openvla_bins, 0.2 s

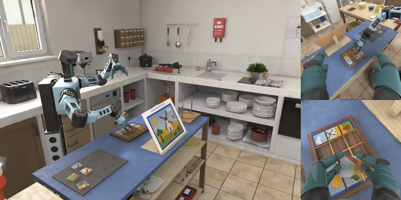R -181 214 1771, 51 66 56, 46 34 -82, 24, tips 19 -22 129, 19 18 128, -19 33 131, -19 -33 131. L -265 -217 1919, 31 78 -54, -95 24 -21, 112, tips 19 66 131, 19 -66 131, -19 -66 131, -19 66 131. Base. Camera 848, -2 -95 -32

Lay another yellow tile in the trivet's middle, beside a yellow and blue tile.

130 127 137 129 101 118 55 128 128 128 128 128 128 128 128 128 128 128 128 128 128 128 128 128 128 255 128 128 128 128 128 128 128 128 128 128 128 128 128 128 128
